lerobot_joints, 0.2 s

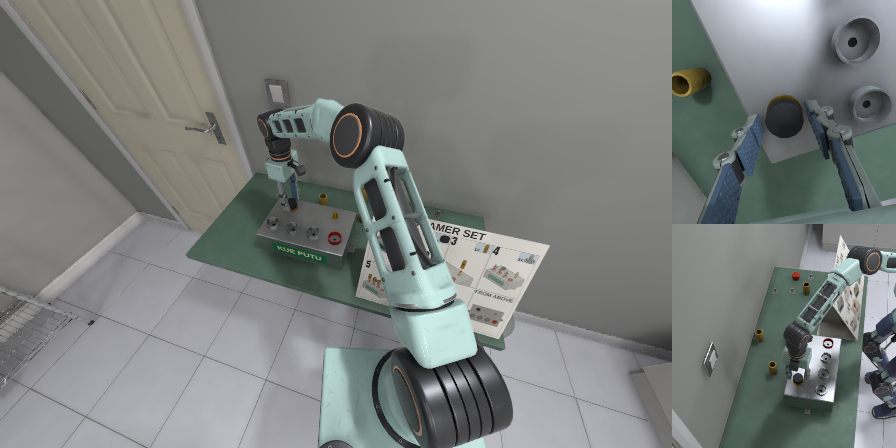R joints -16 57 31 61 -28 69 -25, 583 327 139, 0 -1 -100, -94 35 0, 52. Torso joints 372. Camera -3 138 704, 65 3 -76, 4 -100 0
{"j1.pos": -15.8, "j2.pos": 57.1, "j3.pos": 31.0, "j4.pos": 60.7, "j5.pos": -28.0, "j6.pos": 68.9, "j7.pos": -24.7, "grip.pos": 38, "t1.pos": 372.2}

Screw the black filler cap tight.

{"j1.pos": -13.8, "j2.pos": 58.2, "j3.pos": 35.4, "j4.pos": 60.9, "j5.pos": -32.1, "j6.pos": 69.6, "j7.pos": -48.9, "grip.pos": 38, "t1.pos": 372.2}
